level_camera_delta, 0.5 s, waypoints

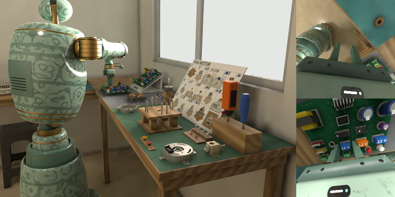R -277 343 1785, 0 100 0, 35 0 -94, 40. L -533 294 1771, 0 100 0, 64 0 76, 32. Base. Camera 389, 0 24 97, 100 1 0

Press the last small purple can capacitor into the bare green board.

R517458488500492500500 L500501500 B500500500
